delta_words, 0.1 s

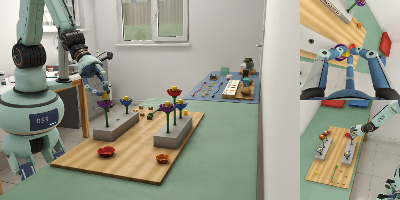R -172 211 1000, 52 69 -50, -38 -34 -86, 13, tips 0 -17 146, 8 4 143, -15 9 147. Base. Camera 406, -1 25 97, 100 3 0

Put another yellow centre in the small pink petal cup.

R left 1 down 1 close 13t500505498i500500500m504493497
